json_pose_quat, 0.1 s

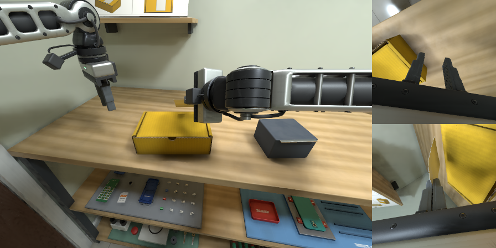R 510 -9 962, 80 40 -44, -48 0 -88, 0. L 527 231 941, 0 0 -100, 71 70 0, 35. Base. Head 0 34. Camera 129 0 1138, 83 0 -56, 0 -100 0
{"right": {"position": [0.510, -0.009, 0.962], "rotation": [0.478, -0.670, 0.520, -0.229], "gripper": 0.000}, "left": {"position": [0.527, 0.231, 0.941], "rotation": [0.000, 0.386, 0.922, 0.000], "gripper": 0.035}, "base": [0.000, 0.000, 0.000], "head": [-0.001, 0.594]}

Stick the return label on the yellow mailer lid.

{"right": {"position": [0.507, 0.022, 0.958], "rotation": [0.479, -0.670, 0.519, -0.229]}, "left": {"rotation": [0.001, 0.386, 0.922, -0.002]}}
